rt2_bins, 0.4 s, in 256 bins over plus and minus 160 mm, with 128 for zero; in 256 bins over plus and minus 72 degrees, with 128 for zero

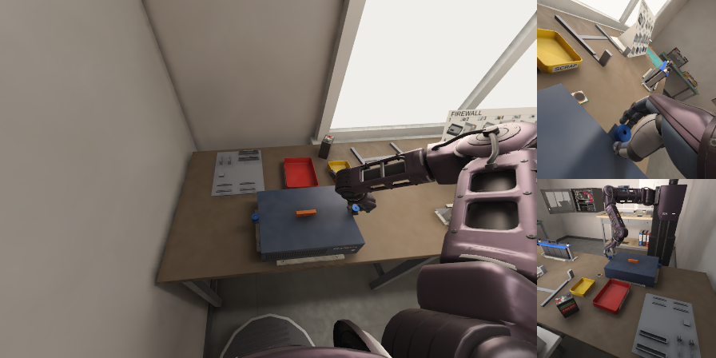R 417 -394 101, -1 0 -100, 2 -100 0, 27, tips 11 19 104, 20 59 105, 5 58 105, -8 35 47, -18 35 42. Base. Head -12 48. Camera 128 -19 655, 65 -14 -74, -21 -98 0

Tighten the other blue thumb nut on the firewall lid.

0 128 129 128 129 128 212 168 129 128 128 128 129 128 128 129 128 128 127 131 129 126 131 128 128 128 128 128
